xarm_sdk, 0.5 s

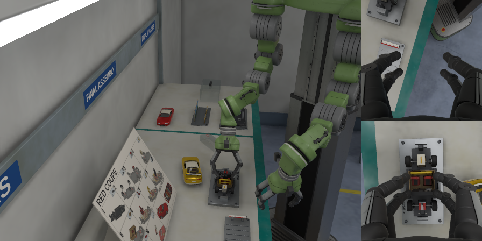R 479 16 61, 28 28 -92, 71 -71 0, 40, tips 18 -28 146, 18 28 147, -18 28 146, -18 -28 146. L 513 279 122, -20 -34 -92, -87 49 0, 75, tips 18 46 147, 18 -46 147, -18 -46 147, -18 46 147. Base. Camera 1337 876 875, -54 -72 -44, -80 60 0
right.set_servo_cartesian([479.3, 16.5, 60.6, -179.9, -23.4, 44.8])
right.set_gripper_position(270)
right.move_thumb(18.4, -28.1, 146.4)
right.move_index(18.4, 28.0, 146.7)
right.move_middle(-18.4, 28.4, 145.9)
right.move_ring(-18.4, -28.3, 146.4)
left.set_servo_cartesian([513.1, 279.3, 122.1, 179.7, -23.0, -119.5])
left.set_gripper_position(509)
left.move_thumb(18.4, 45.7, 146.7)
left.move_index(18.4, -45.8, 146.8)
left.move_middle(-18.4, -46.0, 147.0)
left.move_ring(-18.4, 46.1, 146.9)
base.move(0.0, 0.0, 0.0)

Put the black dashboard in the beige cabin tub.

right.set_servo_cartesian([479.4, 16.3, 59.7, -179.7, -23.5, 44.8])
right.set_gripper_position(397)
right.move_thumb(18.4, -37.1, 146.4)
right.move_index(18.4, 38.4, 146.7)
right.move_middle(-18.4, 36.6, 145.9)
right.move_ring(-18.4, -36.3, 146.3)
left.set_servo_cartesian([513.2, 279.3, 121.9, 179.7, -23.0, -119.5])
left.set_gripper_position(510)
left.move_thumb(18.4, 45.5, 146.6)
left.move_index(18.4, -45.7, 146.7)
left.move_middle(-18.4, -46.4, 147.0)
left.move_ring(-18.4, 46.5, 146.9)
base.move(-0.1, 0.0, 0.0)
